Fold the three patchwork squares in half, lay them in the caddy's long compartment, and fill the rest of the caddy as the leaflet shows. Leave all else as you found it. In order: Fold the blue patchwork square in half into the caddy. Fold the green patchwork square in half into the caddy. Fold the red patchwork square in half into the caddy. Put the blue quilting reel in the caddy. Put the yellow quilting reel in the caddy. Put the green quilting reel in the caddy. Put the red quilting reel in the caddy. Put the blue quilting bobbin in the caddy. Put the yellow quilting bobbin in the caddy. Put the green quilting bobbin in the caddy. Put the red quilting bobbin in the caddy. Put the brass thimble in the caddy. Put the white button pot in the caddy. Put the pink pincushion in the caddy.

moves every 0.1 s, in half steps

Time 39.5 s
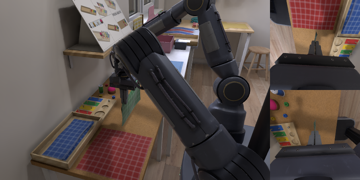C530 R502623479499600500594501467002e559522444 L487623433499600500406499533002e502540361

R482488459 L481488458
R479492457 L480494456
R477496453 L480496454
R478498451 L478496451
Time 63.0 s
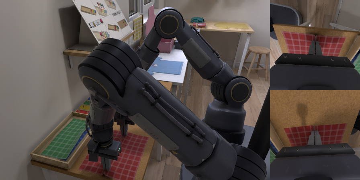C530 R486660423500600500595500470002e529535421 L471660377500600500405500530002e488538332

R502468499 L503468501
R502464499 L500464500
R502462499 L500460500
R502458499 L502456499
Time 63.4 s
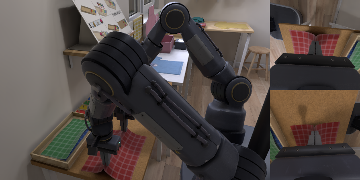C530 R486653423500600500595500470002e533531421 L471653377500600501405500531002e491534329

R502456499 L503456501
R502456499 L503456501
R500454500 L500456500
R502456499 L502456499
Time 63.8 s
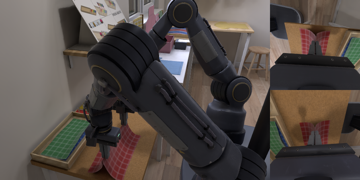C530 R486643423500600500595500470002e539526421 L471643377500600500405500530002e495530325

R502456499 L502456499
R501458502 L500456500
R499458503 L498458501
R495460503 L496462505
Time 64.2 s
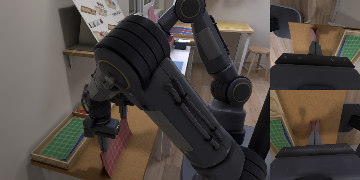C530 R486634423500600500595500470002e544523421 L471634377500600500405500530002e498527321

R493464504 L494464506
R488470507 L489468506
R483472507501500502500 L483470507499500503500
R480476509503500505500 L478476510501500506500
